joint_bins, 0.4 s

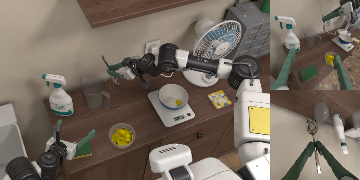R joints 128 32 -96 91 -43 -15 105, 793 -109 257, 64 40 -66, -60 80 -10, 6. L joints 77 50 -44 135 -51 -37 -85, 583 128 238, 67 -58 -47, -66 -76 0, 124. Torso joints 407. Camera -59 254 1349, 52 -30 -80, -42 -91 7

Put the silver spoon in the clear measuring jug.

130 70 130 50 112 148 145 0 132 128 128 129 125 128 132 255 125
